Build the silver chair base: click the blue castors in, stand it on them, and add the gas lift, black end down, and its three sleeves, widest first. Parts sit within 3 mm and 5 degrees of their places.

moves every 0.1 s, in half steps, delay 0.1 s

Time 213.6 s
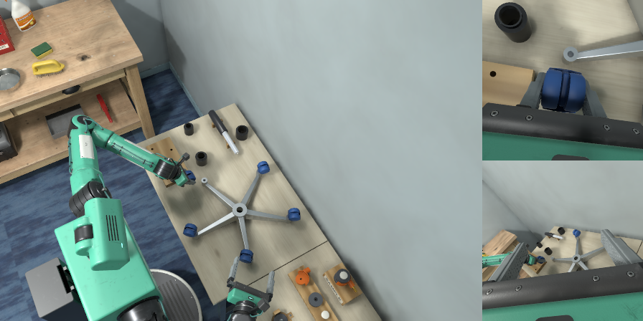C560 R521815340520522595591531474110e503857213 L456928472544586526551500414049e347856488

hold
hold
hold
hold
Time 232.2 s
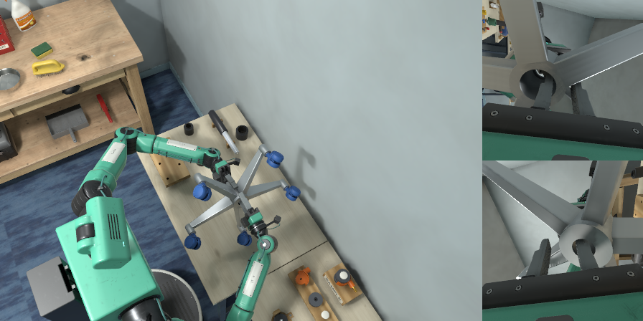C560 R509867424450484585492599514036e503910298 L508869429550474417489404524026e388873487

R499502490
R506504478
R517506461
R529508444
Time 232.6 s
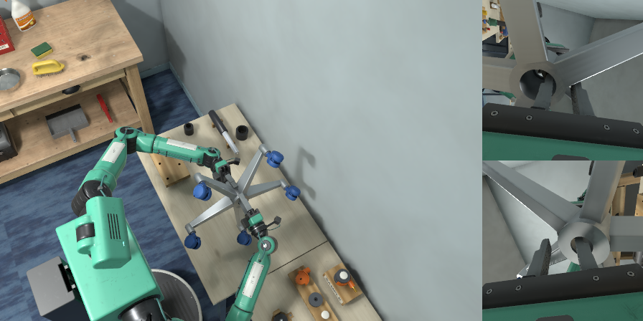C560 R509867423450483585491599515036e502911297 L508869429550474417489403524026e388873487

R536510431498500498500
R540510425496500496500e508494450
R542510421492500495500e512488447 L500488494498502498500
R545510417487500493500e521476437 L501488492506504500500
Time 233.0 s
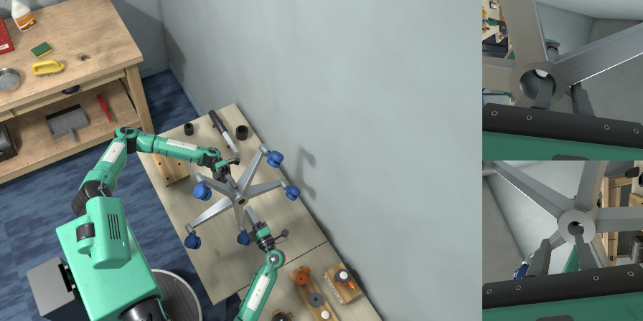C560 R518870409450485585492599513036e503910286 L508868429550474417489403524026e388873487

R545508413485500491500 L503486490516506505500
R547508411485498489500 L503486488524510506500
R547510413483498489500 L505486488528512506500
R547510413483500489500 L505486490528510506500
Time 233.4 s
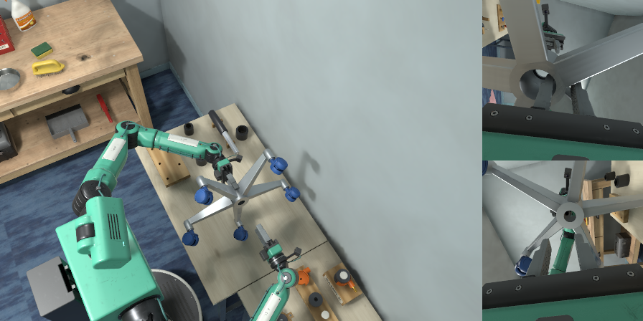C560 R528873391449498586499600502036e508904270 L508868428546490412497400509026e391864490

R547508413483500491500 L505486492526510506500
R545508413483500491500 L503478492524510506500
R545508415483500489500e514464455 L502480494526510506500
R542508421485500489500 L502486496526510506500e538450503
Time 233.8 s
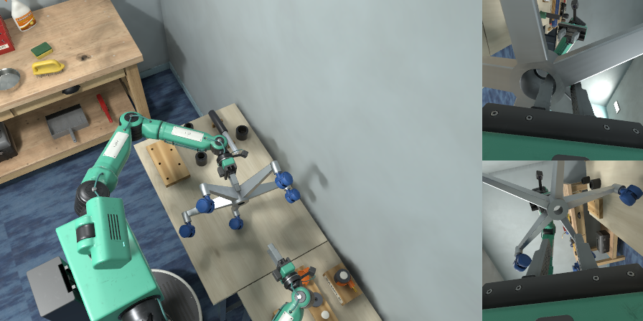C560 R540876372449513585507599488036e512895255 L510868426537516408505401485026e397852493

R533506434487500493500 L500494498528512506500
R522504456490500495500 L502494500528512504500
R510500477 L500496500528512504500
R501498492498500498500 L500498502528514504500
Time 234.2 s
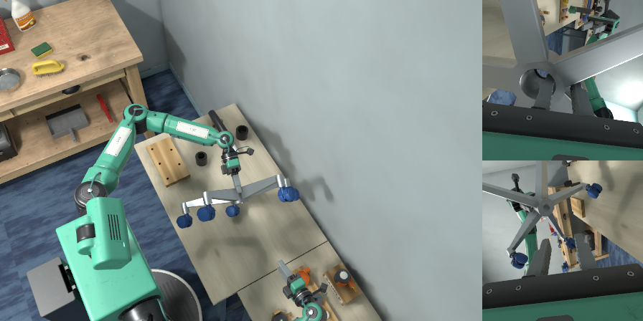C560 R548878358451525583512597478036e513889247 L511868426527541413510409460025e404841494

R496498498 L500502502528516504500
L500504504528516504500
L500508502528516502500
L500514504530516502500
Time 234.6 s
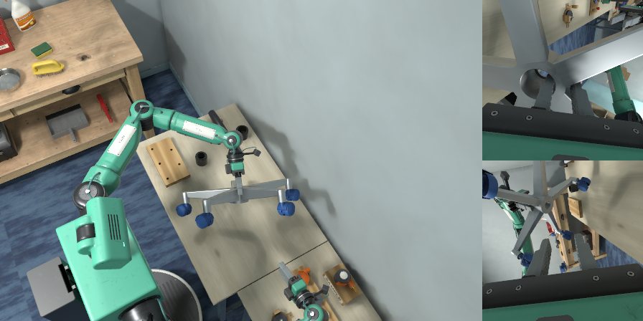C560 R549878358451526583513597477036e513888247 L512871427514562423508422438025e413832492

L500518506530516500500
L499520508528516500500
L497524508528518500500
L497528510530518500500e542474479
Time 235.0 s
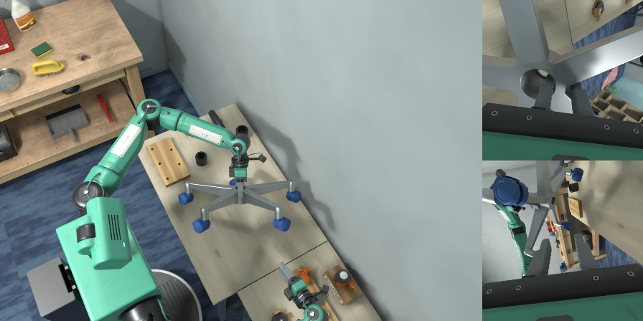C560 R549878357451526583513597477036e513888247 L512878428503580440500440420025e420827489

L499532510532516499500e544476477
L501534512532516497500
L499540512533518495500
L499544514533518495500
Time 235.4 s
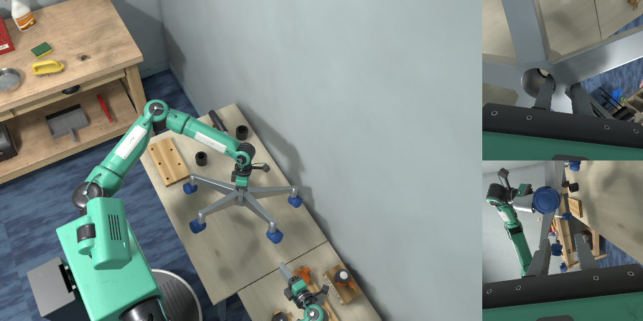C560 R549878357451526583513597477036e513888247 L513888430497592460487460409025e427823485

L501548514533516493500
L501552514533516491500
L501554512533514493500
L499560512533512491500
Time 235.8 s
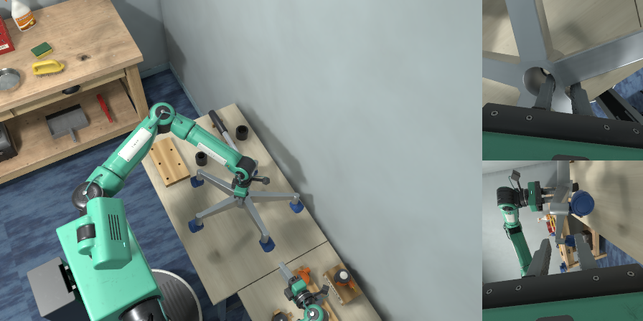C560 R549878358451526583513597477036e513888247 L514902433499599484473484405025e433823482

L501564512533512489500e542506471
L501566514533512491500
L499558510527508492500
L498548506517504493500
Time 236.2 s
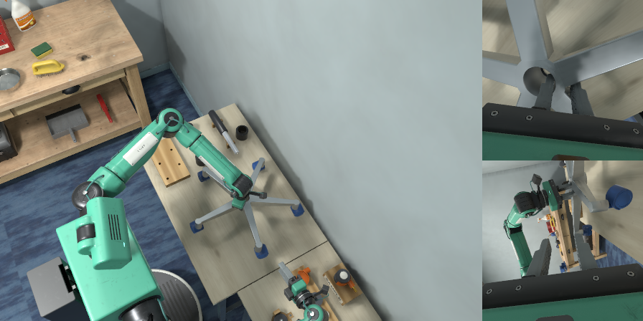C560 R549878357451526583513597477036e513888247 L515919436505600508463510408024e440825477

L496538504510502497500
L496528502
L496520500
L496514498
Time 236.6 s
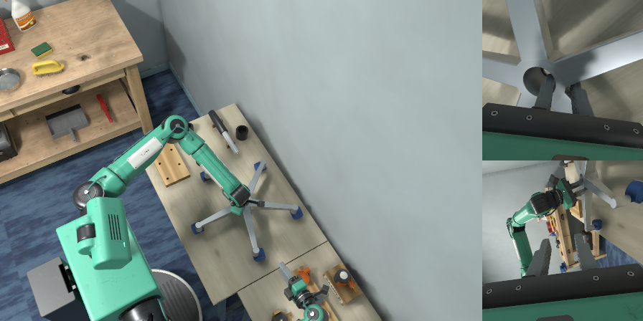C560 R549878358451526583513597477036e513888247 L515931437508598516462518409024e443831474

L494516498
L494522498
L494526498
hold
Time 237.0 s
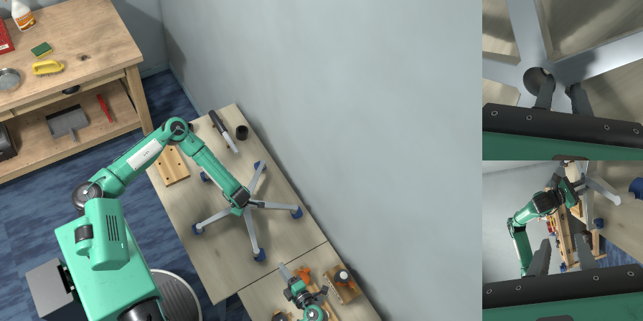C560 R548878357451526583513597478036e513888247 L515932437508598517462519410024e444832474

hold
hold
hold
hold
hold
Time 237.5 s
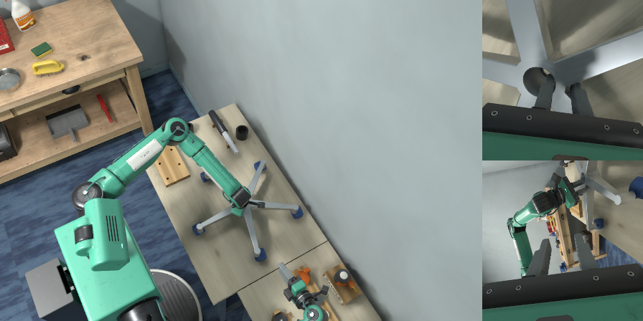C560 R548878357451526583513597478036e513888247 L516932437508598517462519409024e444832474

R500496506
hold
hold
hold
L498488500496500498500
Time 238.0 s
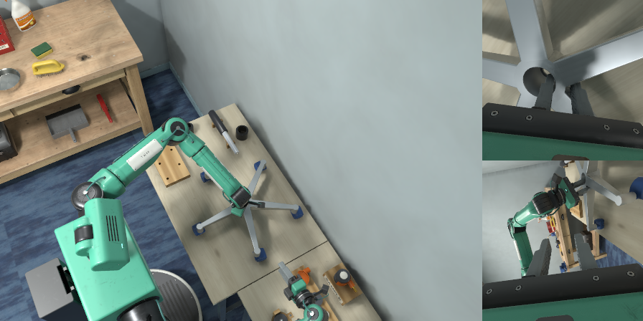C560 R548878358451526583513597478036e513888248 L516932437508598517462519409024e444832474

hold
hold
L494490496498500498500
hold
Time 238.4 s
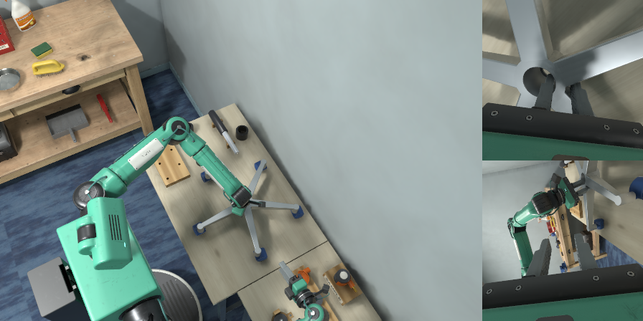C560 R549878358451526583513597477036e513888247 L516932437508598516462518409024e444832474

hold
hold
hold
L496486500
hold
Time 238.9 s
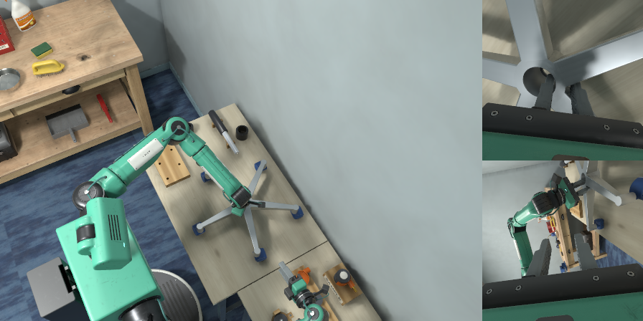C560 R549878358451526583513597477036e513888247 L516932437508598516462518409024e444832474

hold
hold
L496486498496500498500
hold
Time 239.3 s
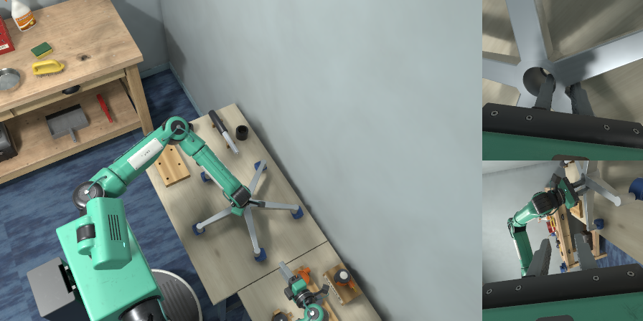C560 R549878358451526583513597478036e513888247 L516932437508598516462518409024e444832474

hold
hold
hold
L498500500502500500519
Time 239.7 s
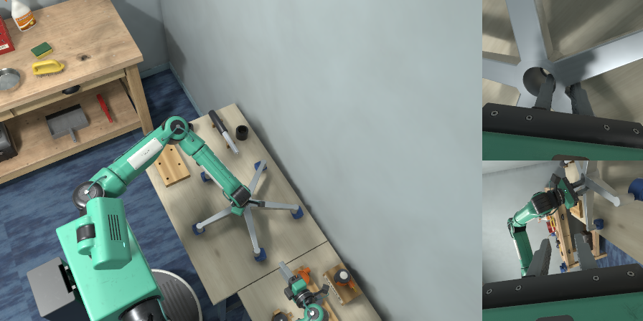C560 R549878358451526583513597477036e513888247 L516932437508598515462517409024e443832475

hold
hold
hold
L492506499500500500500
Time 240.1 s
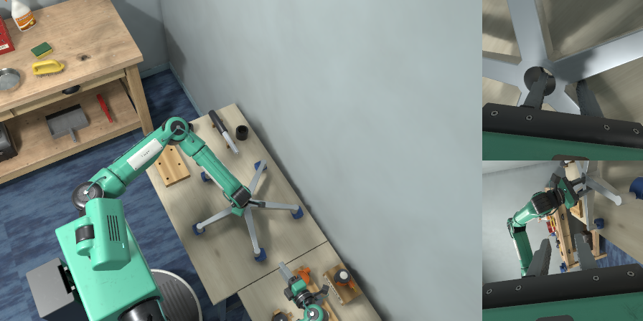C560 R548878358451526583513597478036e513888247 L516931436508598517462519409043e444831474

L490510497502502500500
L489488493
L491442493502502500500
L499426514504504500516
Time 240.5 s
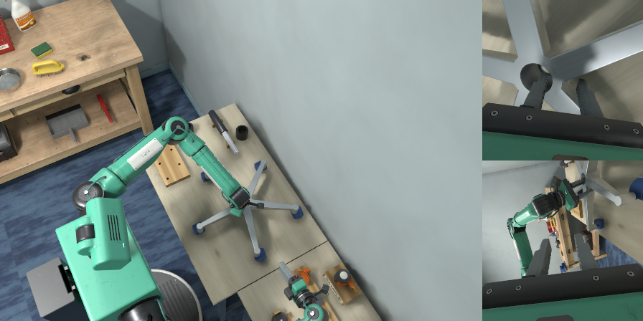C560 R549878358451526583513597478036e513888247 L515930436508598518461519410043e444831474

L512444553506510498500
L521468586508514499500
L522486602510516499500
L515498608510514501500e485496511
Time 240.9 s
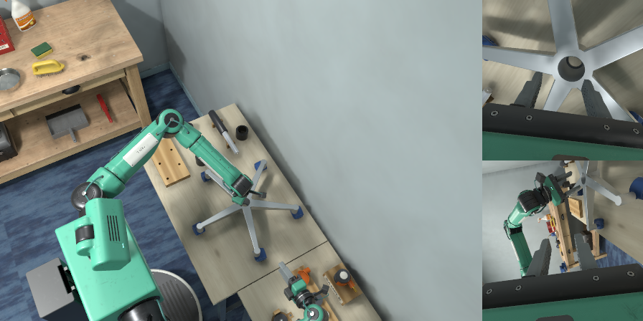C560 R549878358451526583513597478036e513888247 L518919449510597522454524415059e440824477

L510502605512514501500
L504506605512514501500
L496514604512514503500
L490520606514512505500
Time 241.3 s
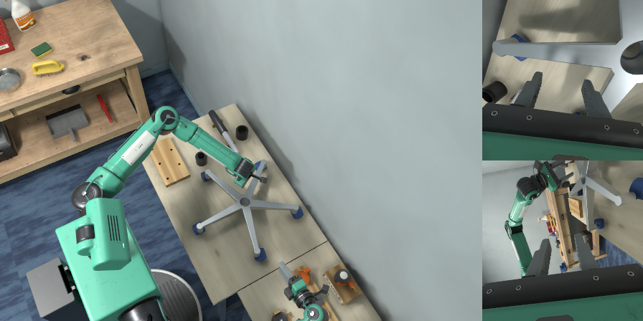C560 R549878358451526583513597478036e513888247 L520921472512595529444530423059e435824481

L484522603513512507500
L478524601511512507500
L472524600511512509500
L468518600513510509500
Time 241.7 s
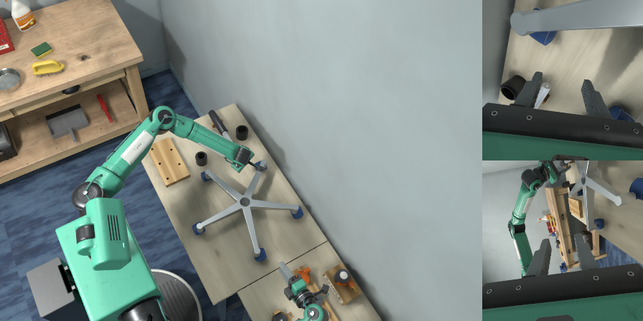C560 R549878358451526583513597477036e513888247 L517926495509593537436533431059e431828483

L464514599513510509500e481528511
L458512597513510511500e481526511
L452510596511510513500e483520509
L448508594511510515500
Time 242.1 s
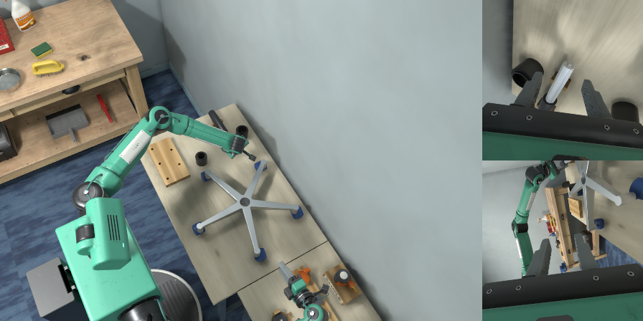C560 R548878358451526583513597477036e513888247 L508930517504589545428534440059e426832486

L444508592511510515500
L443508588511508515500e477530508
L443508582511508515500
L450508568509506513500
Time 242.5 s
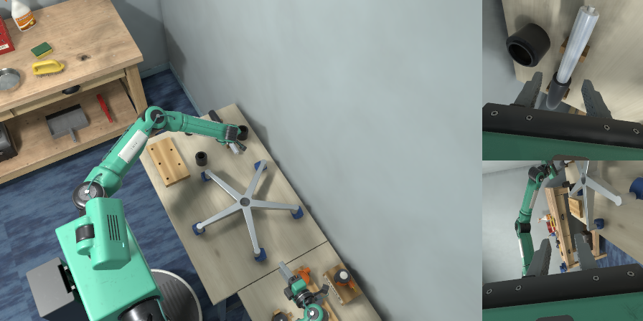C560 R548878358451526583513597477036e513888247 L497932538497586551420529448059e420836488

L466506545505504508500
L482502523504502504500
L491498507
hold
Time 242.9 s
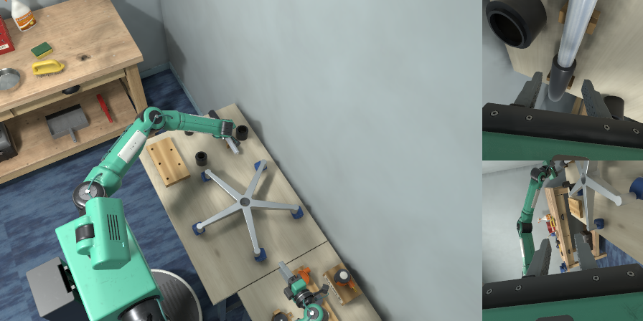C560 R548878358451526583513597477036e513888247 L490934547494584555417526451059e418839489

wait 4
L500498498
hold
hold
hold
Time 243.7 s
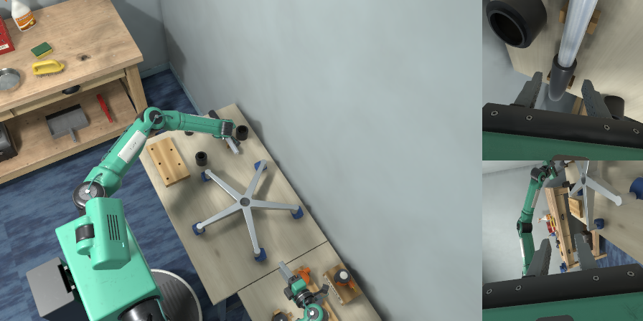C560 R548878358451526583513597477036e513888247 L490933547494584555417526451059e418839489

L496508506500502500500
L495520514
L492534523
L492544529500502498500
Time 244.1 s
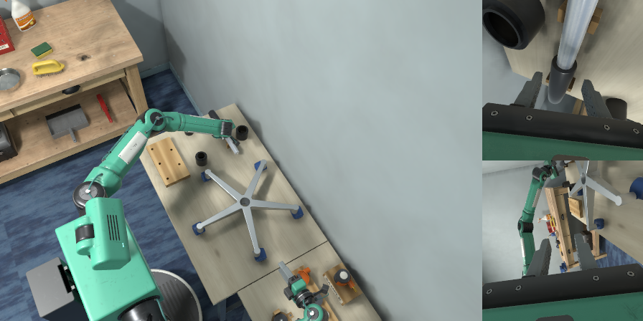C560 R548878358451526583513597477036e513888247 L490937549494584555416526452059e419841489

L492542527
L492532521
L495524516
L497516512
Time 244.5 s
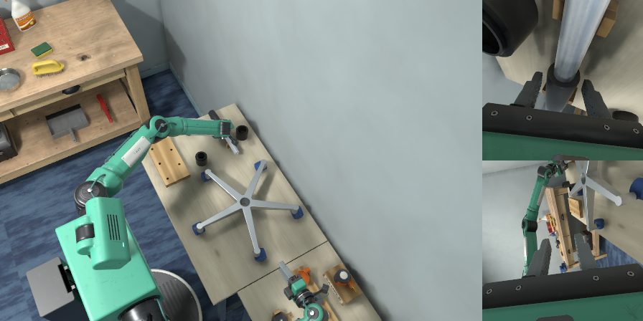C560 R548878358451526583513597477036e513888247 L489946555495584554416526452059e422849486

L498508506
hold
hold
L496496498500502500471
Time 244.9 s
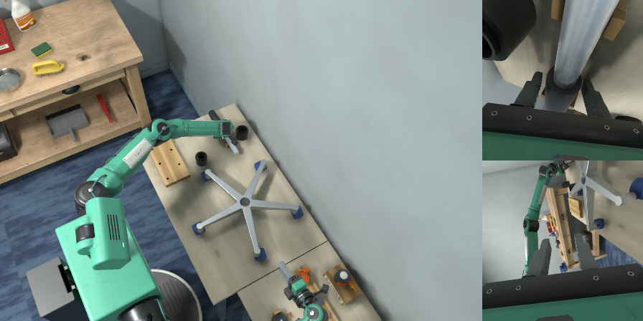C560 R548878358451526583513597477036e513888247 L489948556495584555416526452059e423852485

hold
L498498498
hold
hold
hold
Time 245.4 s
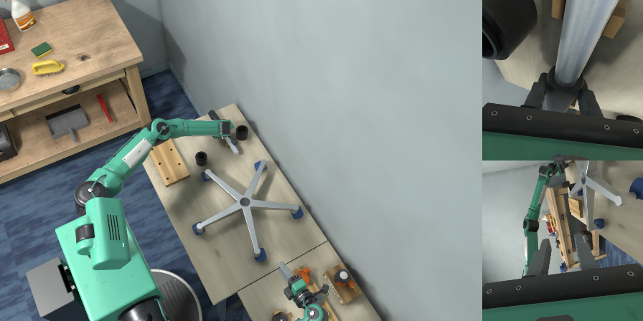C560 R548878358451526583513597477036e513888247 L489947556496584555416526453042e423851485

L496484498
L496464496
L498428494
L501400488496498498500
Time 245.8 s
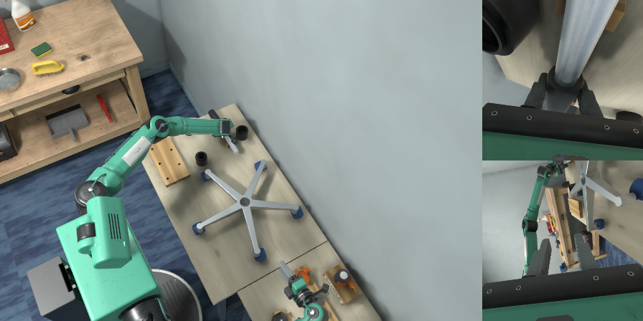C560 R549878359451526583513597477036e513888247 L489944556495584554416526453042e421849486

L507386468489498493500
L512392453481500486500
L517410441473500484500
L520428431469500481500
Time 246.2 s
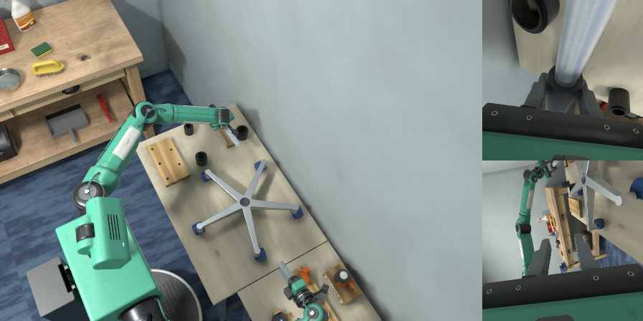C560 R548878358451526583513597477036e513888247 L490922549501590544418526449042e411835492

L522438426469500481500
L522442426467500481500e473480508
L522444422468500479500e477486506
L523446420468500479500e477494506
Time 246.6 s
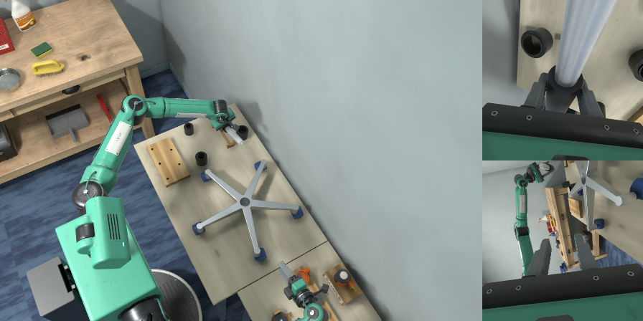C560 R548877358451526583513597477036e513888247 L495911533514597521422524443042e402829495

L523452416467500481500e482502505
Re504500506 L525454412467500481500e484502503
L525456408468500479500e484504501
L528456402468500479500e488508503
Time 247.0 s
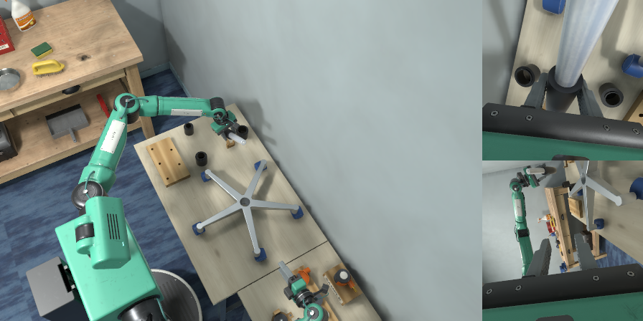C560 R548878358451526583513597477036e513888247 L500903515528596496425520437042e396828496

L528460398468498479500e490508503
L529466394468500479500
L529472390468500479500
L529476386467500481500
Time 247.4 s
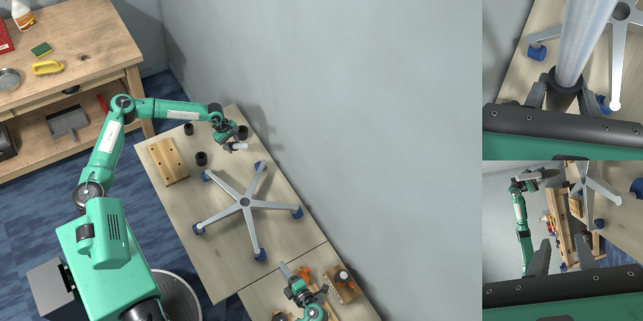C560 R548878358451526583513597477036e513888247 L507897493542587474428515432042e392830496

L529478384469500481500
L531480384469500481500e514524497
L529482386469500481500e518528495
L529482388469498481500e516532495
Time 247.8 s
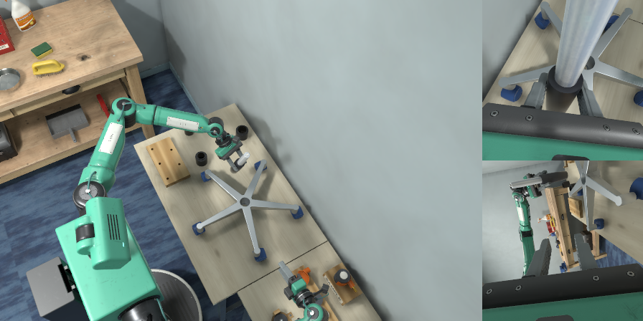C560 R548877358451526583513597477036e513888247 L514894468553572455429508430042e392836496

L527482392471498482500
L524482400473500484500
L518484423479500488500
L512486451487500491500
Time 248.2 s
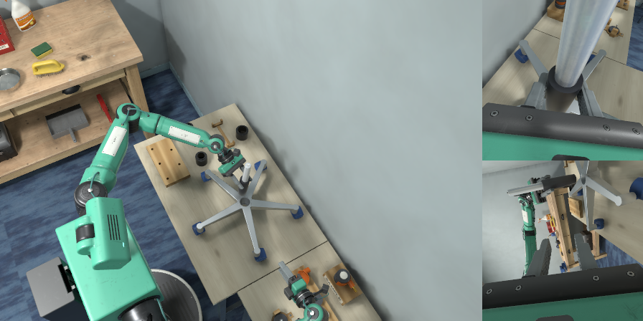C560 R549878358451526583513597477036e513888247 L519892446561555442430502428042e395843495

L506488476493500493500
hold
L496492500
hold
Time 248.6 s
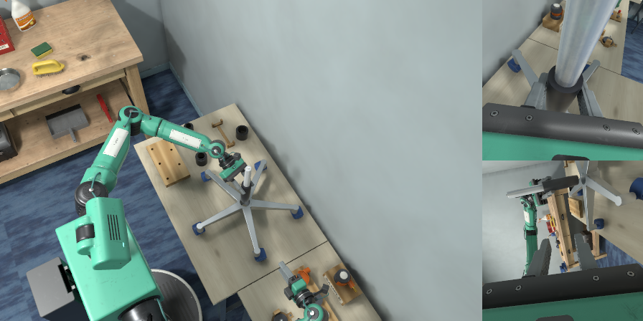C560 R549878358451526583513597477036e513888247 L521892442562550440430501428042e396846494

hold
hold
L500506498
L500518498
L498524500
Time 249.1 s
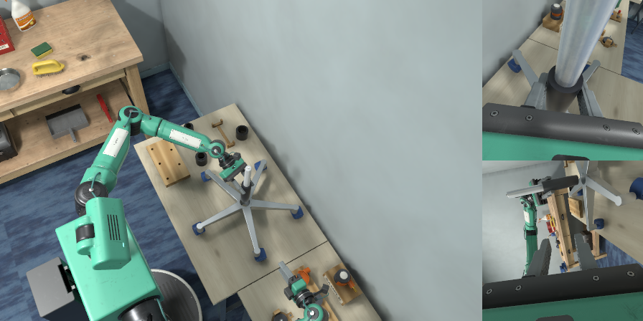C560 R548878358451526583513597477036e513888247 L521892442562550440430501428042e397847494

L498524500
L498522500
L496518498
L496508500
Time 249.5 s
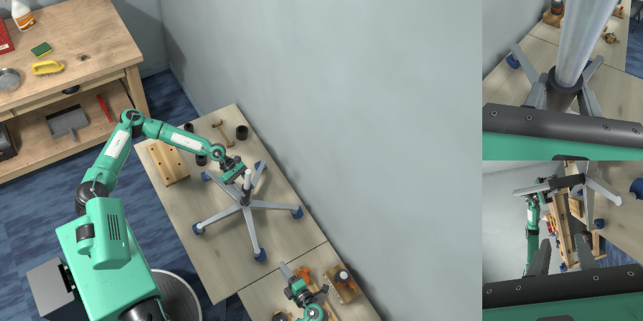C560 R549878358451526583513597477036e513888247 L521899442562550440430501428042e397851493

L496500500500500500500
hold
hold
hold
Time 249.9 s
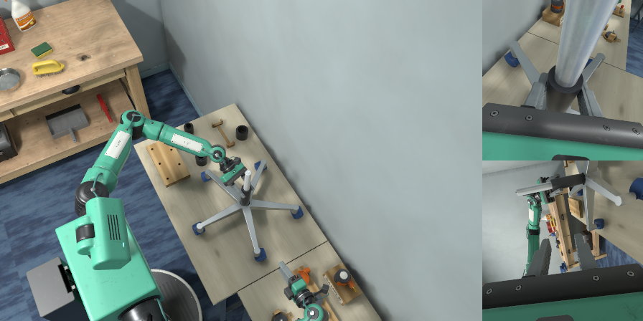C560 R549878358451526583513597477036e513888247 L521901441562550440430500428042e397852493

hold
L498492502
hold
L496494502
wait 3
L496504500
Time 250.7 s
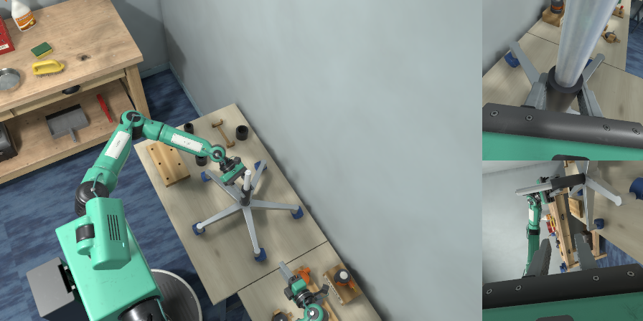C560 R549878358451526583513597477036e513888247 L521901442562549439430500428042e397852493

L496516500
L496528502
L498532502
L496528502e510512495
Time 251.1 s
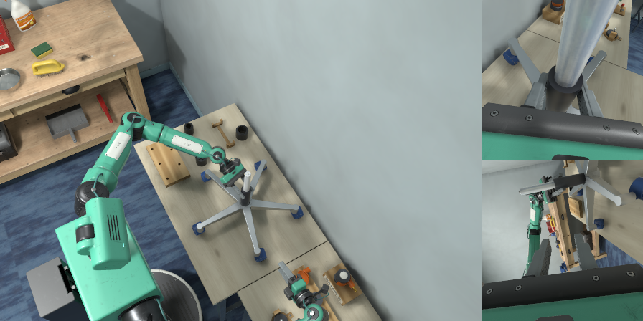C560 R549878358451526583513597477036e513888247 L521905442562549439430500428042e397854492

L496520502
L496516502
L498518502
L498514502
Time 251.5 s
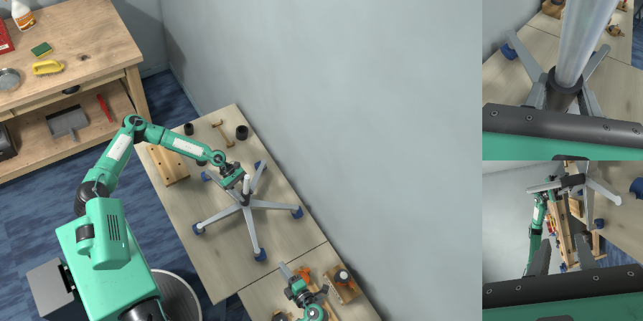C560 R549878358451526583513597477036e513888247 L521911441562549439430500428042e398857491

L496512504
L496510504
L496508504
hold
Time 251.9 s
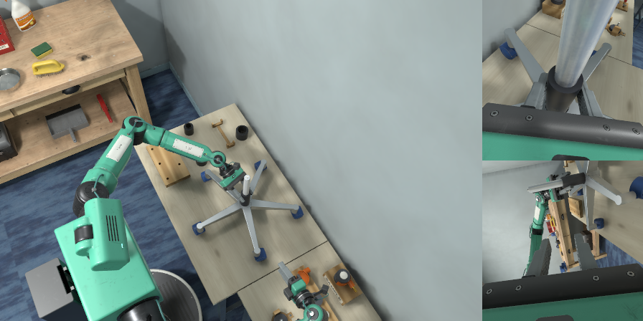C560 R548877358451526583513597478036e513888247 L521912441563549439430500428042e398859491

hold
hold
L498496502500500500500
hold
hold
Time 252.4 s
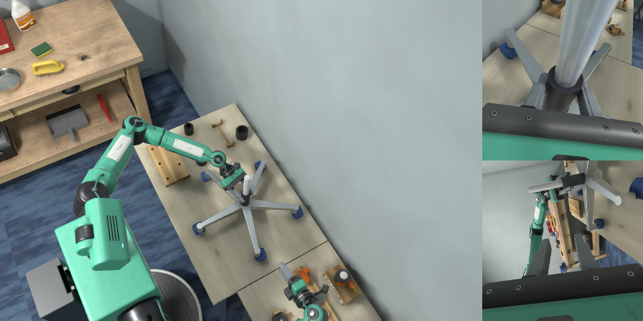C560 R549878358451526583513597477036e513888247 L521912441562549439430500429042e398859491

hold
L496494500500500500500
hold
hold
hold
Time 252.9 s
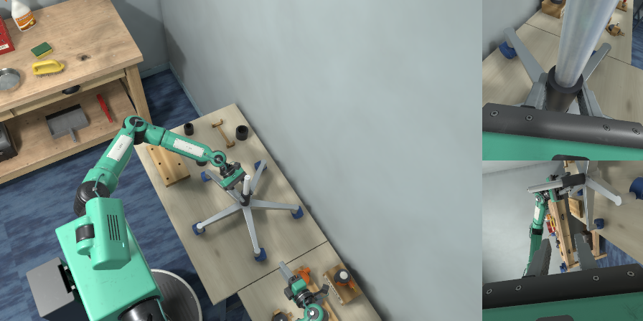C560 R549878358451526583513597477036e513888247 L521912441562549439430499429042e398858491

hold
L498498500500500500527
hold
L496500498
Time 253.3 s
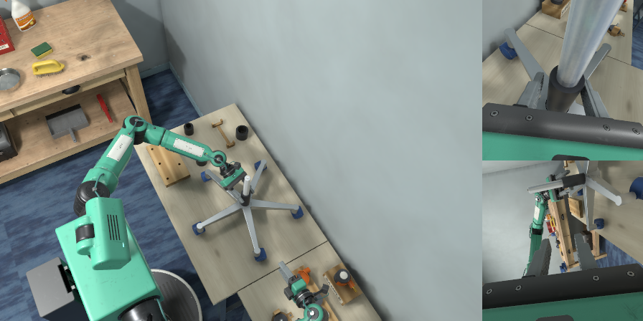C560 R548877358451526583513597478036e513888247 L521912442562549439430499429066e398858491

hold
L492500505502500500500
L483496515502498500500
L467484531502498500500
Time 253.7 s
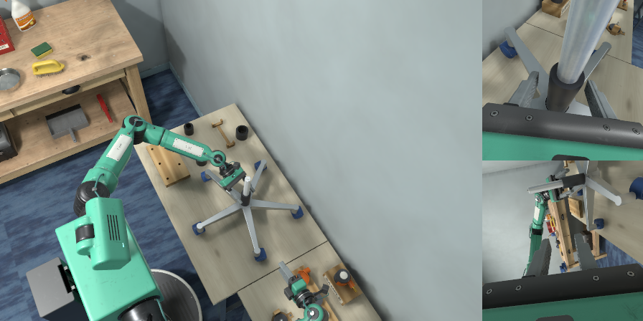C560 R549878358451526583513597477036e513888247 L520912442562550439430500428069e398858491

L450466548
L444460568500494500518
L451470584500484500500
L462484597500476502500
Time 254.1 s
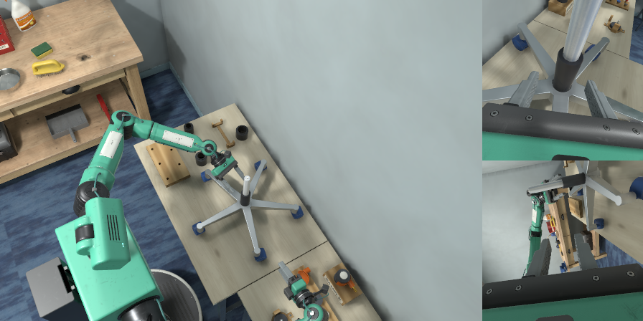C560 R548877358451526583513597478036e513888247 L510906455565550443434500425080e386854494

L473498606500470502500
L483508609500468502500e468488501
L489514609500466502500e482486503
L495518612502464502500e492494501
